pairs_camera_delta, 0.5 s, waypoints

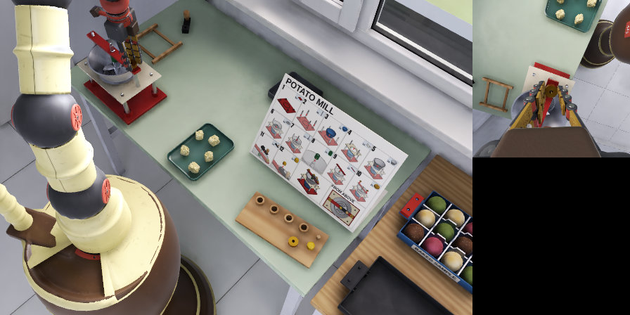R -327 -300 1392, 0 53 85, -37 79 -49, 27. Base. Camera 1254, 0 -53 -85

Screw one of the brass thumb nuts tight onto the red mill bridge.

position x=-1 y=+2 z=+2 rotation rx=-0.8 ry=+29.5 rz=+46.3 grip=-9 | base forward=+0 left=+0 turn_left=+0.0
